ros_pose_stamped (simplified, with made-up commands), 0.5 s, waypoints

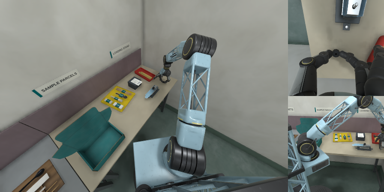R 823 -168 58, 1 0 -100, 70 71 1, 19, tips 0 -22 175, 30 115 165, 0 20 177, -30 115 165. Camera 16 191 818, 63 -10 -77, -15 -99 0
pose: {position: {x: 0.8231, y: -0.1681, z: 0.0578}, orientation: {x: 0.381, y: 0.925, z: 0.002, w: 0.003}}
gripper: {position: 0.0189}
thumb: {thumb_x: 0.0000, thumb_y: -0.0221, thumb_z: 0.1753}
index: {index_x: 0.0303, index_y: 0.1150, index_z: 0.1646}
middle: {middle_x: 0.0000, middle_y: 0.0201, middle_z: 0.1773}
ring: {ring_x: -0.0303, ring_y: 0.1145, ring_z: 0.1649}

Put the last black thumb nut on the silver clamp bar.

pose: {position: {x: 0.8101, y: -0.1460, z: 0.1147}, orientation: {x: 0.097, y: 0.995, z: 0.004, w: 0.004}}
gripper: {position: 0.0041}
thumb: {thumb_x: 0.0000, thumb_y: -0.0135, thumb_z: 0.1725}
index: {index_x: 0.0303, index_y: 0.0996, index_z: 0.1746}
middle: {middle_x: 0.0000, middle_y: 0.0066, middle_z: 0.1726}
ring: {ring_x: -0.0303, ring_y: 0.0992, ring_z: 0.1748}
